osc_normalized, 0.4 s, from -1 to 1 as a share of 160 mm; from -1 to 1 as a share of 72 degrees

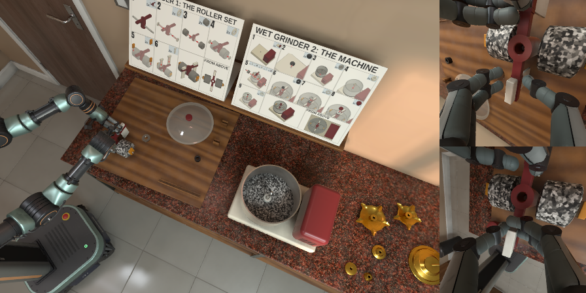R 631 -21 122, -4 45 -89, 55 -74 -40, 2, tips 0 -13 144, 12 -1 142, -12 12 146. L 710 22 117, 17 -46 -87, -37 79 -49, 28, tips 0 23 145, 12 -22 146, -12 -21 146. Base. Camera 688 -728 1300, 26 28 -92, 74 -67 0

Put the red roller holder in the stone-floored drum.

[0.002, 0.000, -0.014, 0.000, 0.000, 0.000, 1.00, 0.000, 0.000, 0.000, 0.000, 0.000, 0.000, 0.000, 0.000, 0.000, -0.002, 0.000, -0.009, 0.000, 0.000, 0.000, 0.56, 0.000, 0.000, 0.000, 0.000, 0.000, 0.000, 0.000, 0.000, 0.000, 0.000, 0.000, 0.000]
